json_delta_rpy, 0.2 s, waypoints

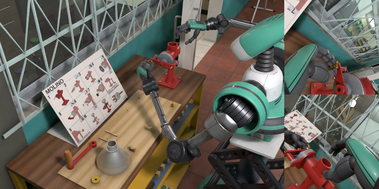R 517 -178 284, 46 39 -80, 61 52 60, 50, tips 15 15 124, 24 79 125, 6 80 125, -10 40 66, -21 39 59. L 600 -11 187, 13 -99 0, -98 -13 17, 6, tips 15 -36 124, 23 -60 125, 7 -55 125, -10 -43 56, -22 -42 51. Base. Camera -166 1081 1024, 47 -63 -62, -80 -60 0

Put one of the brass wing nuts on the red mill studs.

{"right": {"position": {"x": -0.4, "y": 0.1, "z": 0.2}, "thumb": {"thumb_x": 0.1, "thumb_y": -0.3, "thumb_z": 0.0}, "index": {"index_x": 0.0, "index_y": 0.2, "index_z": 0.0}, "middle": {"middle_x": 0.0, "middle_y": 0.2, "middle_z": 0.0}, "ring": {"ring_x": 0.0, "ring_y": 0.1, "ring_z": 0.2}, "little": {"little_x": 0.2, "little_y": 0.0, "little_z": -0.2}}, "left": {"position": {"x": 0.7, "y": -0.9, "z": -1.2}, "grip": 0.00, "thumb": {"thumb_x": 1.1, "thumb_y": -8.1, "thumb_z": -2.4}, "index": {"index_x": -1.0, "index_y": 5.1, "index_z": -2.0}, "middle": {"middle_x": -1.0, "middle_y": 1.0, "middle_z": 0.0}, "ring": {"ring_x": -0.1, "ring_y": -0.3, "ring_z": -0.2}, "little": {"little_x": 0.7, "little_y": 0.8, "little_z": 0.5}}}
